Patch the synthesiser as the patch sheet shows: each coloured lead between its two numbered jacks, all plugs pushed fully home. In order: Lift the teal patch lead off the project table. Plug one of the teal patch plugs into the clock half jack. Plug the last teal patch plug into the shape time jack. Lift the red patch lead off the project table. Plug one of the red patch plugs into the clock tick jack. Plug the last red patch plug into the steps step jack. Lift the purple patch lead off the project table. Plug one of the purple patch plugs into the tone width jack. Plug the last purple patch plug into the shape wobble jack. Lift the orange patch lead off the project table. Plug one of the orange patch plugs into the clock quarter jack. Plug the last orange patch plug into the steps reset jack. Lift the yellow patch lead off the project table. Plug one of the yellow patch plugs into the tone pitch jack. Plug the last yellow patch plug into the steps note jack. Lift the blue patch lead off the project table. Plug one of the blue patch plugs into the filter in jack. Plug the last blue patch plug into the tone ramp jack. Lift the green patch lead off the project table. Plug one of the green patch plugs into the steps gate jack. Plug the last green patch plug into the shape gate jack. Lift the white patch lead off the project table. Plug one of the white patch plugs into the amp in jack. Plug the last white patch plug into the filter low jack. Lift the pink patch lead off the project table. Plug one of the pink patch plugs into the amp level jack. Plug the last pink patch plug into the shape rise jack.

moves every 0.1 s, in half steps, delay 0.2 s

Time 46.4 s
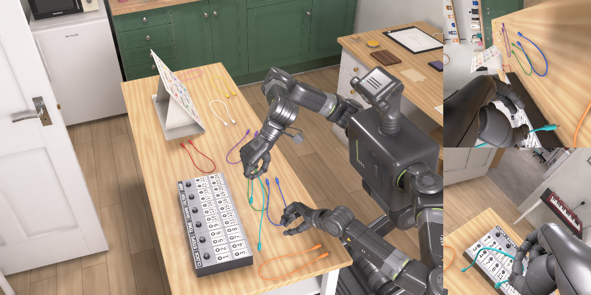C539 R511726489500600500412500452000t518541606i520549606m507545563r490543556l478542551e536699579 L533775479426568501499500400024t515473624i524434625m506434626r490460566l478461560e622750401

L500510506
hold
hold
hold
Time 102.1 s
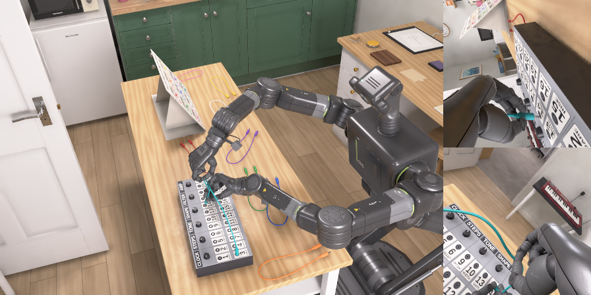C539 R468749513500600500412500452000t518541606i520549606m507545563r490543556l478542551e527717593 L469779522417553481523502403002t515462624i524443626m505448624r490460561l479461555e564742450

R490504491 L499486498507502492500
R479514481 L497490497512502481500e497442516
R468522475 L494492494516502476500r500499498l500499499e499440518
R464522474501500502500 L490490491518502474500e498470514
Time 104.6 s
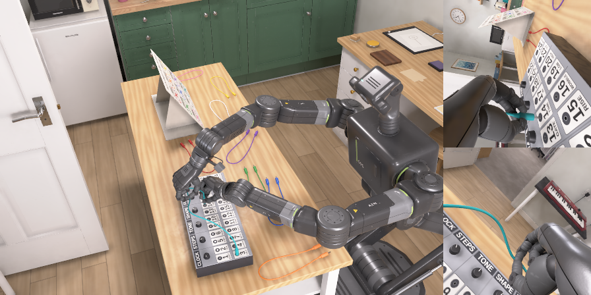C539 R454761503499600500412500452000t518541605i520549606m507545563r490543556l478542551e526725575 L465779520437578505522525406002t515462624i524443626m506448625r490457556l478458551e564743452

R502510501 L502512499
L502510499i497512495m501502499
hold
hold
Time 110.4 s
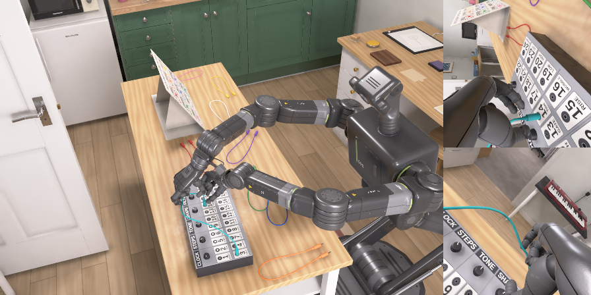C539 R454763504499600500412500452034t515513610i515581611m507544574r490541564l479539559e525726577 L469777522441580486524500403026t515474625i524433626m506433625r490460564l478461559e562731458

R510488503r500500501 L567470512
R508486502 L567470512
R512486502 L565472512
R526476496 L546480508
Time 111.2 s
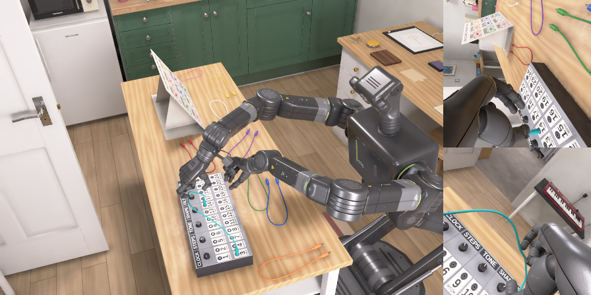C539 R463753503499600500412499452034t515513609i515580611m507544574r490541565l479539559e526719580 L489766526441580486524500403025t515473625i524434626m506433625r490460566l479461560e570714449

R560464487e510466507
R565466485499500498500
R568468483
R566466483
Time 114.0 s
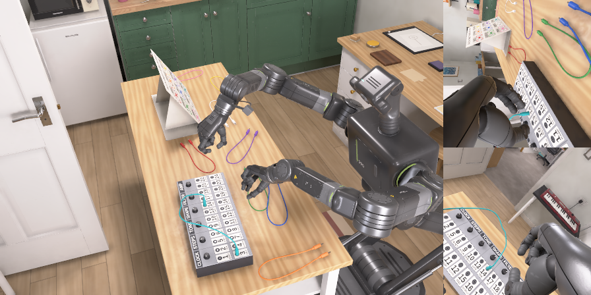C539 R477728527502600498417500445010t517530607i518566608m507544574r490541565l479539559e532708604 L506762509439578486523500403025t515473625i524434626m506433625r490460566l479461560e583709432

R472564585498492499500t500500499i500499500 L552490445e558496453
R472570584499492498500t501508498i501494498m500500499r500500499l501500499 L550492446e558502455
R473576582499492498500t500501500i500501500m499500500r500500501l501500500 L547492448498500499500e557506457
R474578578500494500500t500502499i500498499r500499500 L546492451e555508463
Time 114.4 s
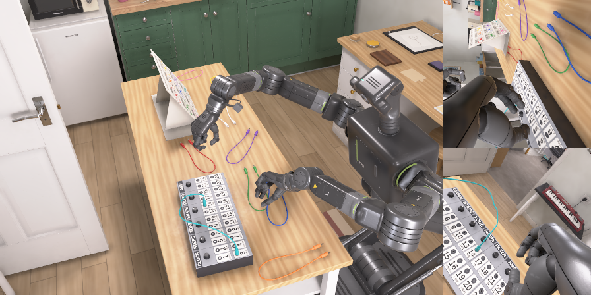C539 R470740546502600497420500440010t517528606i518563607m507544574r490541566l478539559e533718619 L517760497438578486522501403025t515473625i524434626m506433626r490460566l479461560e596709420

R475580576500494500500t499498502i499504502m500500501r500500501l500500501 L544490453499500502500e557510465
R478584573498494499500 L543494455e556514467
R479584569498494499500t500499501 L541492456e557512470
R479590567498494499500 L540494458
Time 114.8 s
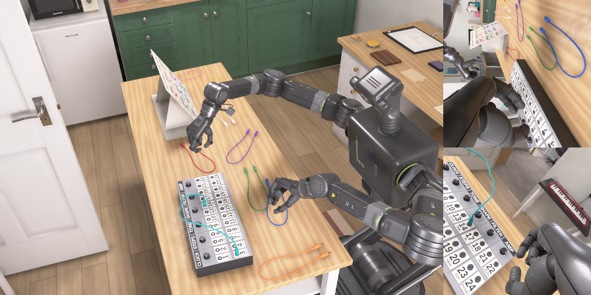C539 R463757562504600496423500436007t517531606i518562607m506544574r490540566l479539559e536728629 L526758487438577486522500403025t515473625i524434626m506433625r490460566l479461560e608711412

R478590566 L540494458
R478592564500496500500 L538494459
R479590561500494500500 L537494461499500502500
R485572548e503522505 L530496470
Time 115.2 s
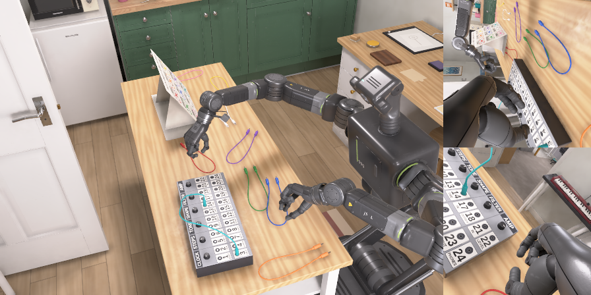C539 R458775576504600495425500433008t517530606i518563608m507544574r490540566l479539560e539737635 L535756479438577486522500403025t515473625i524434626m506433625r490460566l479461560e620715406

R492550533500498500500e501512502 L521498479
R497526516e500506500
R499510504e499502498 L503500497
hold
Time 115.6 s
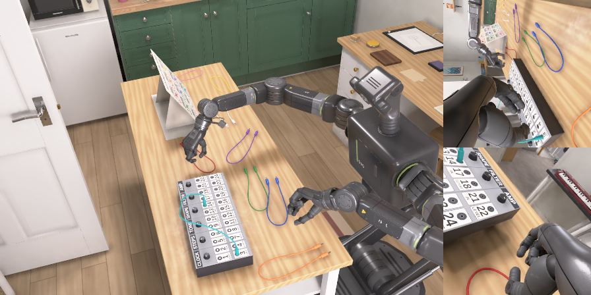C539 R455789586505600495427500431008t517530606i518563608m507544574r490540566l479539560e540743637 L540755473437576486522500402025t515473625i524434626m506433625r490460566l479461560e630719403

L502502499
hold
hold
R502498499
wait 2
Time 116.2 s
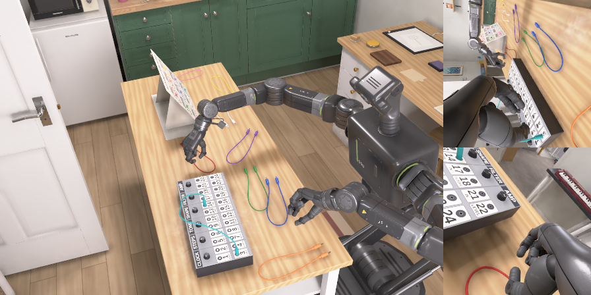C539 R455789585505600495427500431008t517530606i518563608m507544574r490540566l479539560e540743636 L540755473437577486522500402025t515473625i524434626m506433625r490460566l479461560e630719403

R502500499
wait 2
R504520501
R503542503498504499500
R505558506
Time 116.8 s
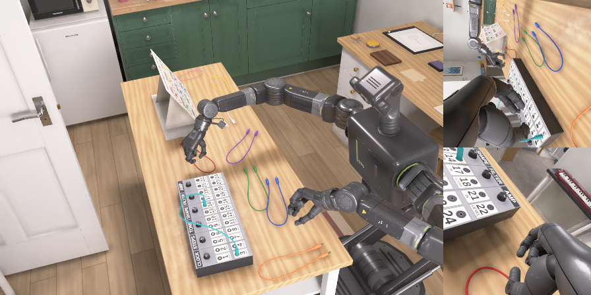C539 R455789585505600495427500431008t517530606i518563608m507544574r490540566l479539560e540743636 L540755473437577486522500403025t515473625i524434626m506433626r490460566l479461560e630719403

R503558503499504502500 L502502501
R504548501
R504534499
R502520501500500500500
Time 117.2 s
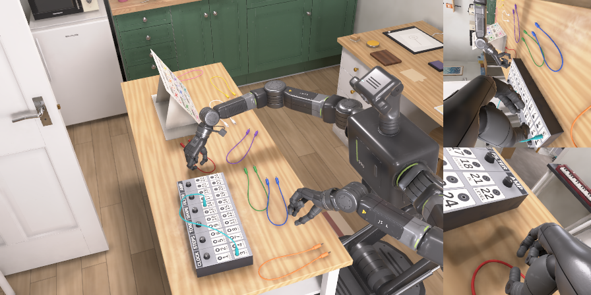C539 R455800586504600495426500433008t517530606i518563608m507544574r490540566l479539560e540747637 L540755473437577486522500403025t515473625i524434626m506433625r490460566l479461560e630719403

R500512500
R501506498
hold
hold
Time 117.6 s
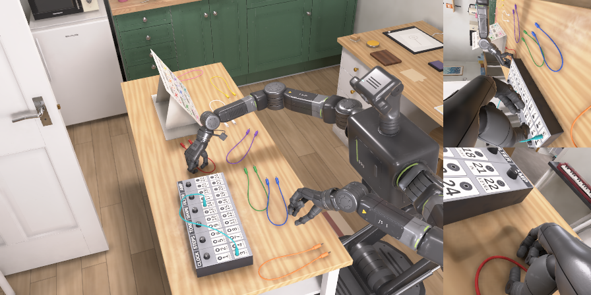C539 R455804586504600495426499433008t517530606i518563608m507544574r490540566l479539560e540749637 L540755473437577486522500402025t515473625i524434626m506433625r490460566l479461560e630719403

Rt500505500i500495500
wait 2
R502506501i500495500
Rt500501500
R504504501t500501500i500496500
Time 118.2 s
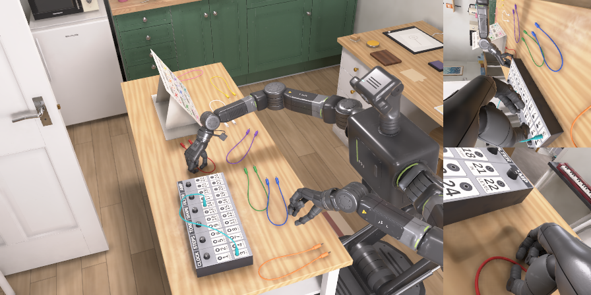C539 R455804586504600494426499433001t517535606i518558607m507544574r490540566l479539560e540749637 L540755473437577486522500403025t515473625i524434626m506433625r490460566l479461560e630719403

Rt500502500i500496500
R504506501t500503500i500496500
Rt500503500
Rt500503500i500497500
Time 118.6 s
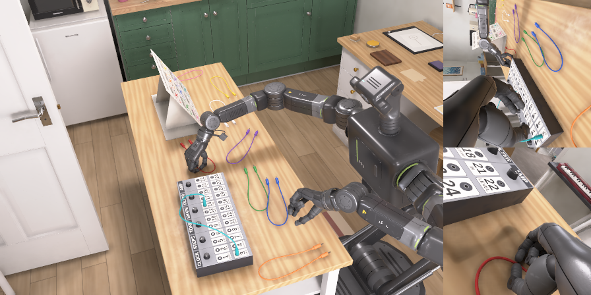C539 R455804586504600494426499433000t517537606i519554607m507544574r490540566l479539560e540749637 L540755473437577486522500403025t515473625i524434626m506433626r490460566l479461560e630719403

Rt500504501i500496500
Rt500504500
Rt500499500i500499500
Rt501508495i502492495m500500499r500500499l500500499
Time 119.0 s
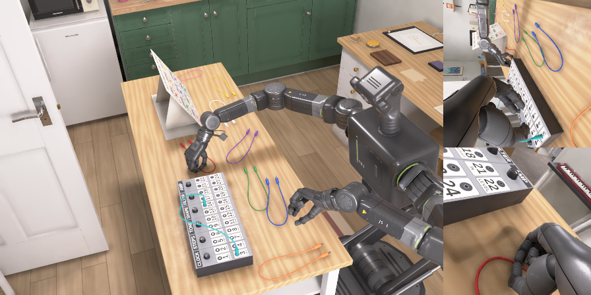C539 R455804586504600494426499433000t517538606i519552608m507544574r490540566l479539560e540749637 L540755473437577486522500403025t515473625i524434626m506433625r490460566l479461560e630719403

R502506501t502516489i503485489m500500497r500500497l500500497
Rt503522485i504481485l501500497
Rm500500497r500500497
Rm500500497r500500497l501501497
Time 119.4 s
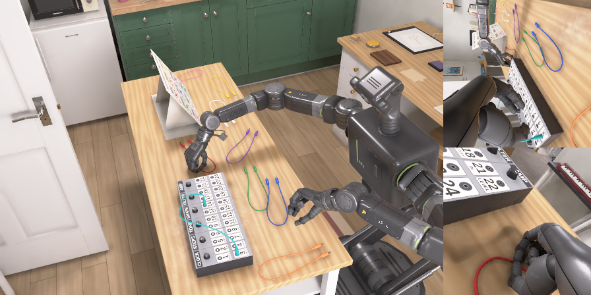C539 R455804586504600495426499433000t518539606i521551607m507544573r490541565l479539559e540749637 L540755473437577486522500403025t515473625i524434626m506433625r490460566l479461560e630719403

Rm500500497
Rm500500497r500500497
Rm500500497r500500497l500500498
Rm500500497l500500498
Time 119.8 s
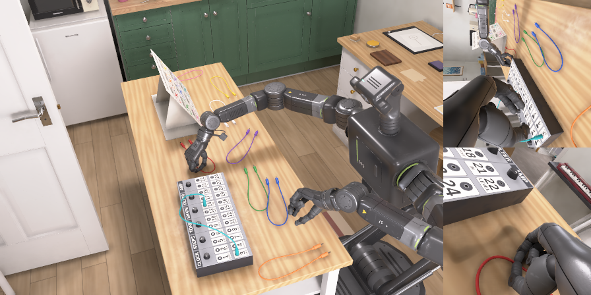C539 R455804586504600495426500433000t518539606i519551607m507544569r490540561l479540555e540749637 L540755473437577486522500402025t515473625i524434626m506433625r490460566l479461560e630719403

Rm500500497r500501497l500500498
R502498501m500500497l500501498
R502488501m500501498
R502460499m500501498r500501499
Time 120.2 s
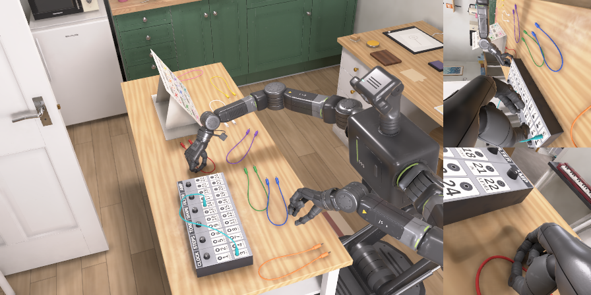C539 R455804586504600495426500433000t518539606i519551607m507544565r490541558l479540552e540749637 L540755473437577486522500403025t515473625i524434626m506433626r490460566l479461560e630719403

R502424499l500501499
R502424499r500501499
R502458501r499501499
hold
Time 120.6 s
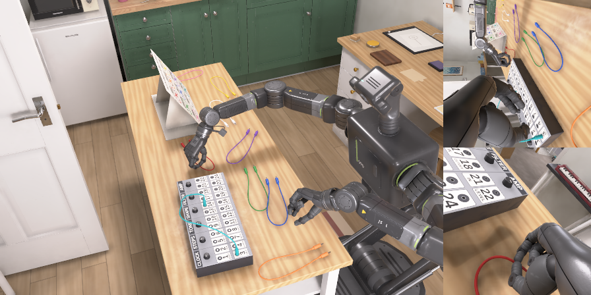C539 R455796586504600495426500433000t518539607i519551608m507545563r490542557l478541551e541746637 L540755473437577486522500403025t515473625i524434626m506433625r490460566l479461560e630719403

hold
hold
hold
hold
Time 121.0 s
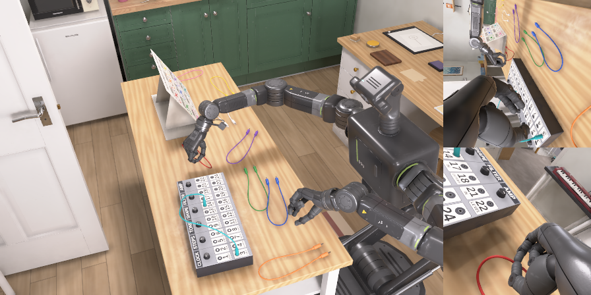C539 R455791586504600495426500433000t518539607i519551608m507545563r490542556l478542551e540745637 L540755473437577486522500403025t515473625i524434626m506433626r490460566l479461560e630719403

R500480513499500502500
R498458527499500504500
R495434542498500506500
R495424549498500506500e508470509
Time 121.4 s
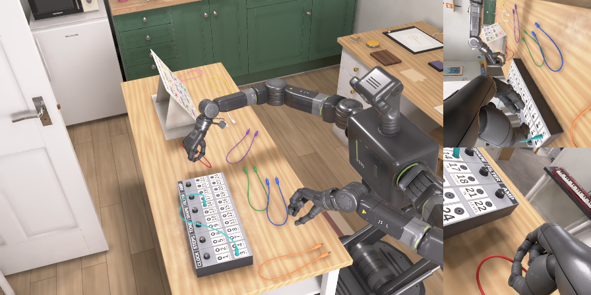C539 R455787589503600494426498433000t518539607i519551608m507545563r489542556l478542551e541744638 L540755473437577486522500402025t515473625i524434626m506433626r490460566l479461560e630719403

R493416550498500506500
R495414544498500506500
R495412536498500506500
R498408529498502506500 L501502498
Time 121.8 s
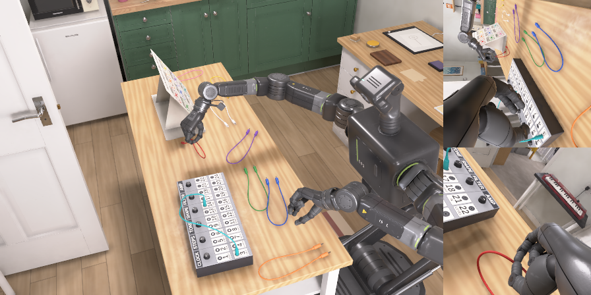C539 R453772598500600493426495433000t518539607i519551608m507545563r489542556l478542551e543739640 L540755473437576486522500403025t515473625i524434626m506433625r490460566l479461560e630719403

R500402519498502508500
R502400513498500508500e492460485
R501402509498500508500e489456480 L502502499500502500500
R501400509498500508500e492450479
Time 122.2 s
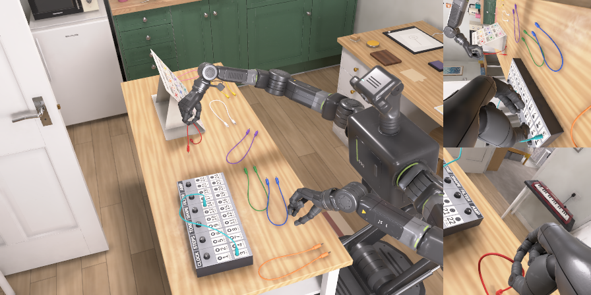C539 R452752603495599491425490434000t518539607i519551608m507545563r489542556l478542551e542734639 L540755473437577486522500403025t515473625i524434626m506433625r490460566l479461560e630719403

R504404507500500506500
R509404505500500506500
R524408489498502506500
R543420476
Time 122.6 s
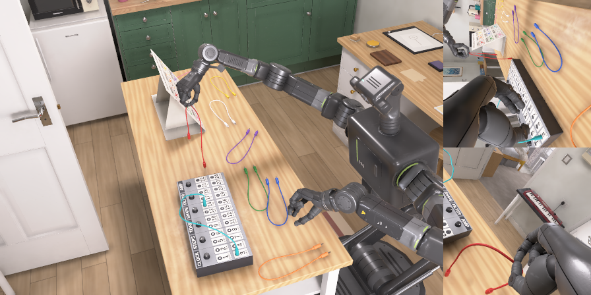C539 R451732605490599489426485434000t518539607i519551608m507545563r489542556l478542551e541725635 L540755473437577486521500402025t515473625i524434626m506433625r490460566l479461560e630720403

R560438460502504501500
R570456448502504499500
R575466441503504497500
R575468439e522486517
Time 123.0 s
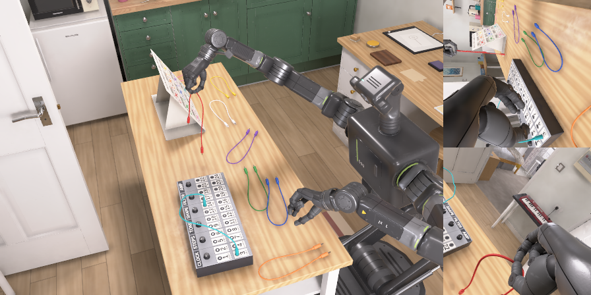C539 R461716600488599489425484436000t518539607i519551608m507545563r489543556l478542551e543719635 L540755473437577486521500402025t515473625i524434626m506433625r490460566l479461560e630719403

R574472437501504496500
R573474432501504496500
R570476427501504496500
R567476426501504496500
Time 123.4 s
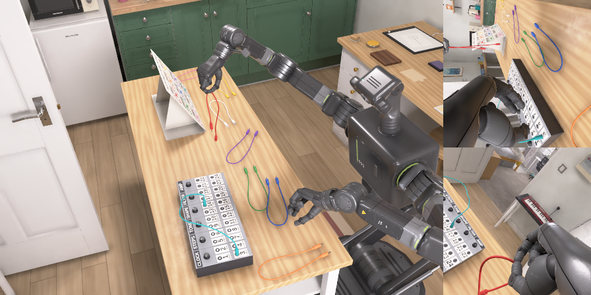C539 R476710587489599491423486438000t518539607i519551608m507545563r489542556l478542551e547717640 L540755473437577486521500402025t515473625i524434626m506433626r490460566l479461560e630719403

R565480424501504496500
R564484421501504496500e494470477
R560488420501504496500e494466473 L502502501
R554490418503504497500e492464466
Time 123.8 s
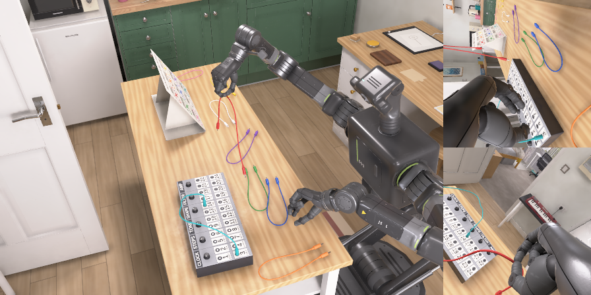C539 R492705570491599493420489441000t518539607i519551608m507545563r489543556l478542551e547712637 L540755473437577486521500402025t515473625i524434626m506433626r490460566l479461560e630719403

R551494415503504497500
R547498410501504496500 L500502500
R543502409501504496500
R539506407501504496500
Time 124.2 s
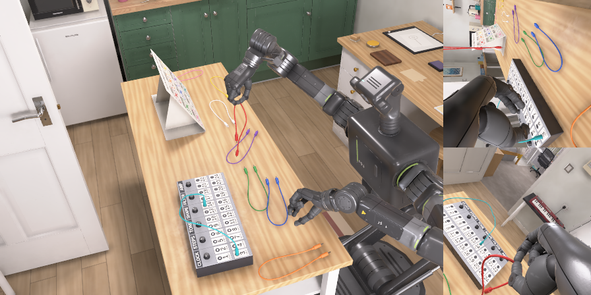C539 R501703555493600495418491443000t518539607i519551608m507545563r489543556l478542551e546707631 L540755473437577486521500402025t515473625i524434626m506433626r490460566l479461560e630720403

R533512408501504496500e485466439
R529516404501506498500e487464433
R522518406501506498500e486470429
R519522405501504498500e486476423
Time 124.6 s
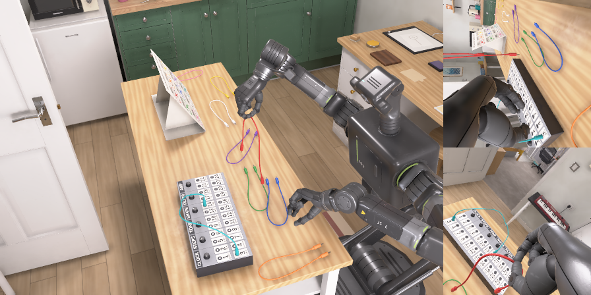C539 R509705536496600496416494445000t518539607i519551608m507545563r489543556l478542551e542700619 L540755473437577486521500402025t515473625i524434626m506433625r490460566l479461560e630719403

R510526407501504496500e487482421
R507528408501504496500e488484417
R503530409501504498500e490488415
R500536410502504499500
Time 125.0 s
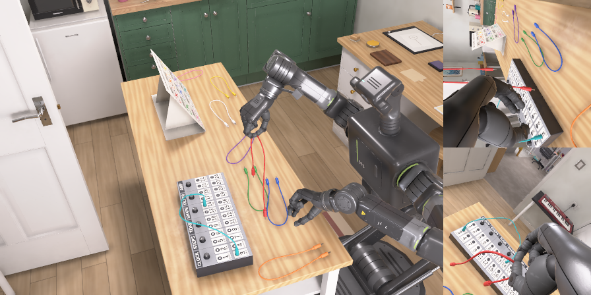C539 R512709515498600498414497448000t518539607i519551608m507545563r489543556l478542551e540695604 L540755473437577486521500402025t515473625i524434626m506433626r490460566l479461560e629719403

R497538409501504498500
R493536414501504498500i504481485
R494530431
R498522453500502500500 L501502502
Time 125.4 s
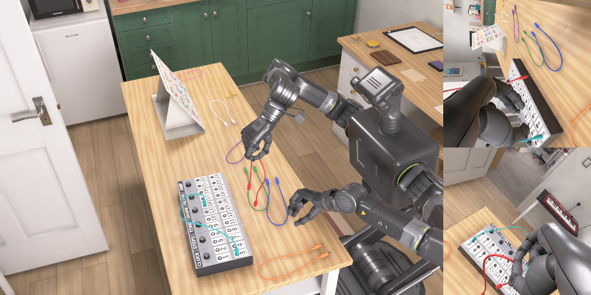C539 R512717496500600500413499451000t518539607i519551608m507545563r489543556l478542551e538694586 L540755472437577486521500402025t515473625i524434626m506433625r490460566l479461560e630719403

R500510481t503522485
Ri504481485
R501500502
hold
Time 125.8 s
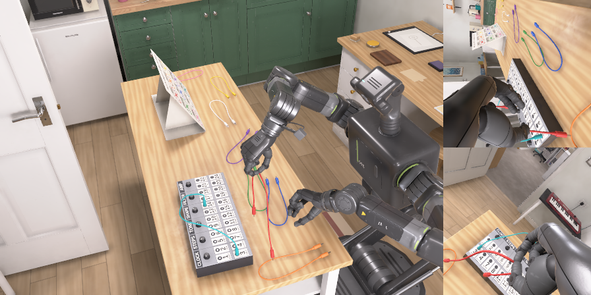C539 R511720487500600500412500452000t518540607i519551608m507545563r489543556l478542551e538696575 L540755472437577486521500402025t515473625i524434626m506433625r490460566l479461560e630719403

hold
hold
R502502507
L501500504
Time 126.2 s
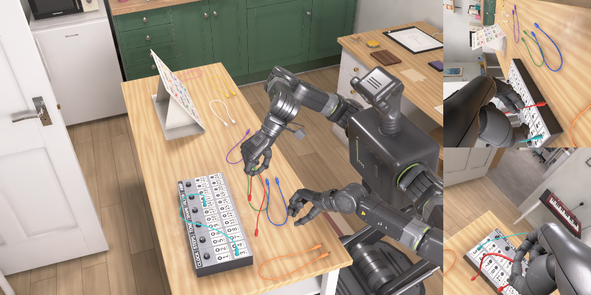C539 R511720487500600500412500452000t518540607i519551608m507545563r489543556l478542551e538696575 L540755472437577486521500402025t515473625i524434626m506433626r490460566l479461560e630719403

hold
L501502504
hold
R501502502
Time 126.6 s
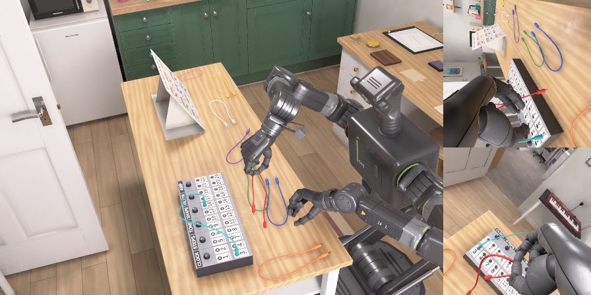C539 R511720488500600500412500452000t518540607i519551608m507545563r489543556l478542551e538696576 L540755473437577486521500402025t515473625i524434626m506433625r490460566l479461560e629719403

Rt504522484
hold
hold
hold
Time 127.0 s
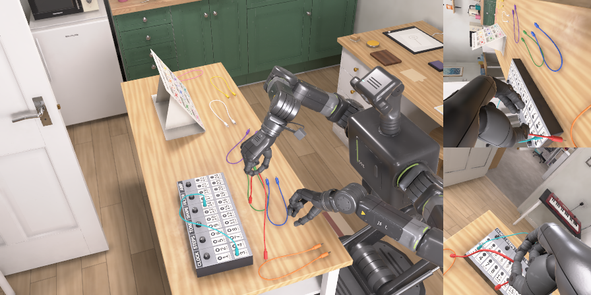C539 R511720487500600500412500452000t518540607i519551608m507545563r489543556l478542551e538696576 L540755473437577486521500402025t515473625i524434626m506433625r490460566l479461560e629719403

Ri505480484
hold
hold
hold
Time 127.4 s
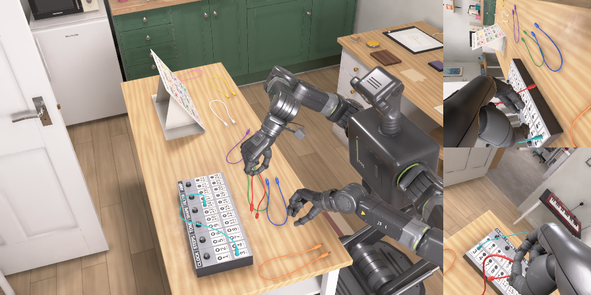C539 R511720487500600500412500452000t517540607i519551608m507545563r489543556l478542551e538696576 L540755473437577486521500402025t515473625i524434626m506433625r490460566l479461560e629719403

hold
hold
hold
hold
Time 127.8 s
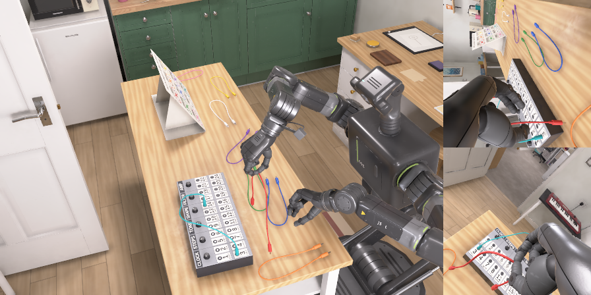C539 R511720487500600500412500452000t517540607i519551608m507545563r489543556l478542551e538696576 L540755473437577486521500402025t515473625i524434626m506433626r490460566l479461560e629719403

hold
hold
R501520504500502500500 L498514508499506502500
R499538504e494508506 L493530510498510506500
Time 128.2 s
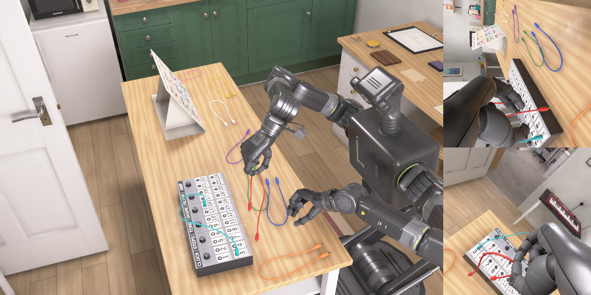C539 R511720487500600500412500452000t517540607i519551608m507545563r489543556l478542551e538696576 L540755473437577486521500402025t515473625i524434626m506433625r490460566l479461560e629719403

R497540503e494508505 L488546513500512508500
R499524504 L486554517500514508500
R501516502 L488560519500516508500e479518500
R499514502 L486558519499516510500e479514500
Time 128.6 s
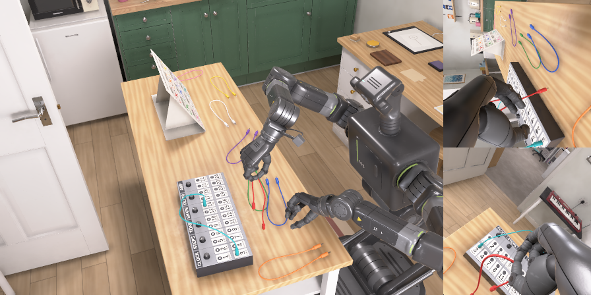C539 R511727488500600500412500453000t517540607i519551608m507545563r489543556l478542551e536698577 L537763475433574492513500401025t515473625i524434626m506433625r490460566l479461560e626723402

R499516504 L486558517499516510500
R499514504 L486558517499516510500
R499514504 L489548515500514508500
R499508502 L493532510500508506500
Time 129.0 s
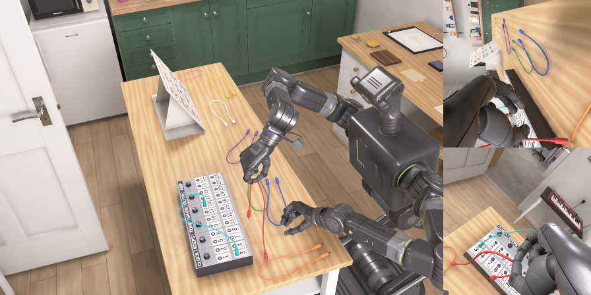C539 R510730488500600500412500453000t517540607i519551608m507545563r489543556l478542551e536699577 L533775478427569499501500400025t515473625i524434626m506433626r490460566l479461560e622727402

R501504502 L498516508499504504500
hold
hold
hold
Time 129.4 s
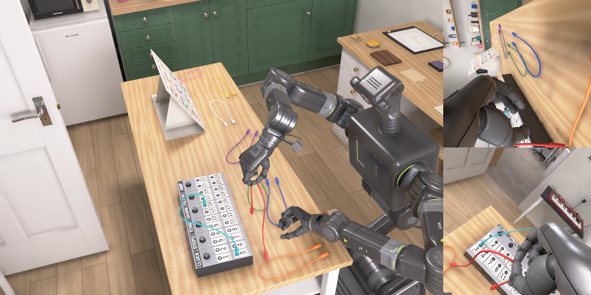C539 R510731488500600500412500453000t517540607i519551608m507545563r489543556l478542551e535699578 L532779480425566502497500400025t515473625i524434626m506433626r490460566l479461560e620730402

hold
hold
hold
hold
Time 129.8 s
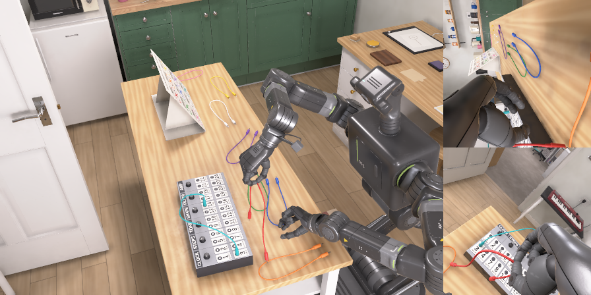C539 R510731488500600500412500453000t517540607i519551608m507545563r489543556l478542551e535700578 L532779480425567502497500400025t515473625i524434626m506433625r490460566l479461560e620730403

hold
hold
hold
hold
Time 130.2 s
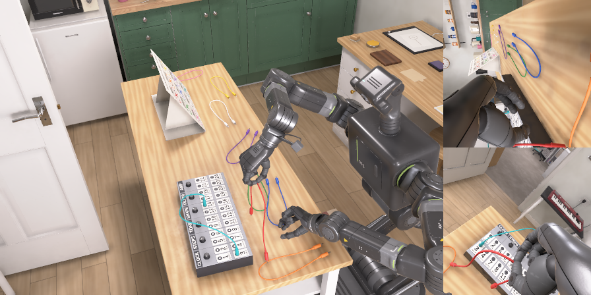C539 R510731488500600500412500453000t517540607i519551608m507545563r489543556l478542551e535700578 L532779480425567502497500400025t515473625i524434626m506433625r490460566l479461560e620730403

hold
hold
hold
hold
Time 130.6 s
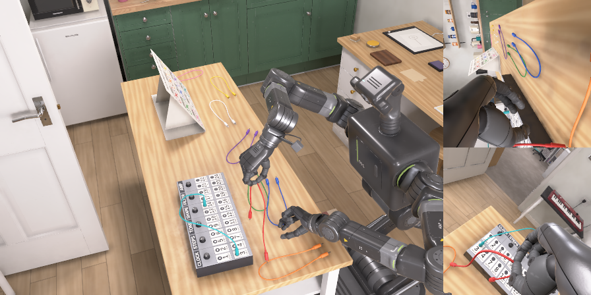C539 R510731488500600500412500453000t517540607i519551608m507545563r489543556l478542551e535699578 L532779480425567502497500400025t515473625i524434626m506433625r490460566l479461560e620730402

hold
hold
hold
hold
